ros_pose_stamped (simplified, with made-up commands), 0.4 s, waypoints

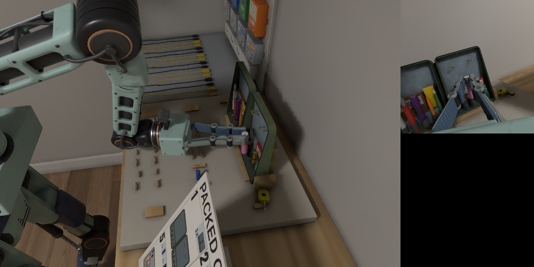R 596 17 131, 96 -26 4, -26 -97 -2, 15. Base. Camera 449 -481 618, 8 73 -68, 99 -15 -4
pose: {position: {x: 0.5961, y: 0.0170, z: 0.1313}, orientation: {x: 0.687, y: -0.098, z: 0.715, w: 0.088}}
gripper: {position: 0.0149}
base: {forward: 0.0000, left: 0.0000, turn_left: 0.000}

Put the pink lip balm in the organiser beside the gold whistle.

pose: {position: {x: 0.6010, y: 0.0168, z: 0.1301}, orientation: {x: 0.686, y: -0.099, z: 0.715, w: 0.089}}
gripper: {position: 0.0100}
base: {forward: 0.0000, left: -0.0001, turn_left: 0.000}
